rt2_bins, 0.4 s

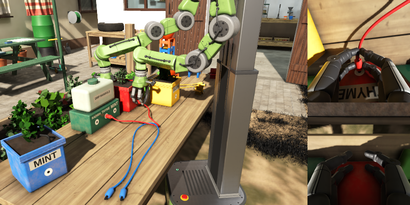R 555 -106 41, -9 5 -99, -47 -88 0, 26, tips 18 -21 147, 18 21 146, -18 22 147, -18 -22 146. L 381 -16 46, 3 -1 -100, 62 79 1, 0, tips 19 7 146, 18 -5 147, -18 -13 145, -18 14 145. Base. Camera 398 1189 542, -7 -92 -38, -100 7 -1

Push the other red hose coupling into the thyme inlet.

0 123 130 126 128 128 128 202 128 128 128 128 128 128 128 128 128 128 128 128 134 125 129 127 129 128 255 128 128 128 128 128 129 128 128 128 128 128 128 128 128 128
